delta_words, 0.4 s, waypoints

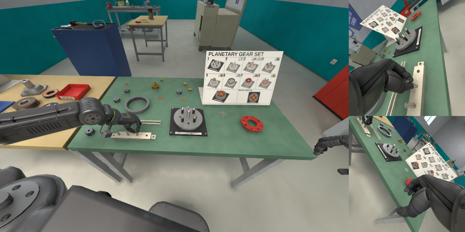R 409 303 119, 0 100 0, -34 0 94, 40, tips 13 13 105, 18 66 105, 3 65 105, -10 66 102, -23 68 92. L -180 439 312, 0 100 0, -80 0 -60, 1, tips 13 -33 105, 20 -45 106, 5 -48 106, -8 -34 51, -17 -33 46. Base. Head 16 47. Camera 494, 0 74 68, 100 0 0

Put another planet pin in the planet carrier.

R right 1 tipright 1 open 1t500499500i500500500m500500500r500500500l500500500 L right 25 up 71 away 8 ccw 1 close 1t500493498i499503499m500505498r500500500l500499499
